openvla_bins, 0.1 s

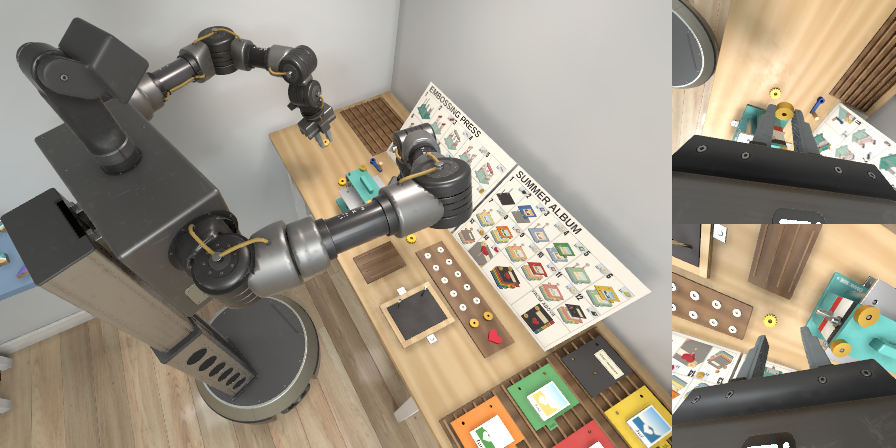R 200 -32 1055, 4 55 84, -88 -38 29, 46. L -35 -275 1177, 25 46 85, 72 -67 15, 24. Base. Camera 1027, -4 -54 -84

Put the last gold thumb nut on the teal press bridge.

128 128 128 128 128 128 106 136 136 121 116 117 99 0 128 128 128
